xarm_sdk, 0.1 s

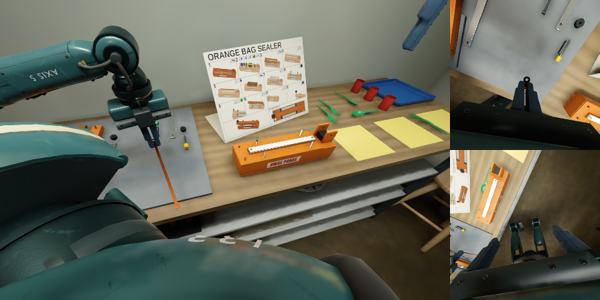R 412 -65 384, 0 0 -100, 0 -100 0, 110. L 257 377 137, -1 1 -100, 89 -46 -1, 5. Base. Head 34 46. Camera 96 46 435, 57 39 -72, 57 -82 0
right.set_servo_cartesian([411.5, -65.3, 384.3, 180.0, 0.0, 0.0])
right.set_gripper_position(850)
left.set_servo_cartesian([256.8, 376.8, 137.0, -179.4, -0.6, 62.7])
left.set_gripper_position(37)
base.move(0.0, 0.0, 0.0)
head.move(34.4, 45.8)

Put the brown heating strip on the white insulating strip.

left.set_servo_cartesian([286.5, 347.6, 137.0, -179.6, -0.5, 53.5])
left.set_gripper_position(0)
base.move(0.1, -0.1, 0.0)
